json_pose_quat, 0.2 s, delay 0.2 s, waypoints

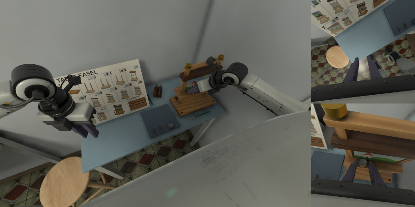R 475 -399 880, 56 0 -83, 0 -100 0, 39. L 401 129 927, 0 0 -100, -38 -92 0, 30. Base. Head -23 53. Camera 139 -29 1352, 56 -24 -80, -39 -92 0
{"right": {"position": [0.475, -0.399, 0.880], "rotation": [0.000, 0.957, 0.000, 0.292], "gripper": 0.039}, "left": {"position": [0.401, 0.129, 0.927], "rotation": [0.001, -0.981, 0.195, 0.000], "gripper": 0.030}, "base": [0.000, 0.000, 0.000], "head": [-0.400, 0.920]}

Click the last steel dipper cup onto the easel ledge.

{"right": {"position": [0.441, -0.370, 0.904], "rotation": [-0.019, 0.956, 0.088, 0.280]}, "left": {"position": [0.401, 0.130, 0.927], "rotation": [0.000, -0.981, 0.195, -0.002]}}
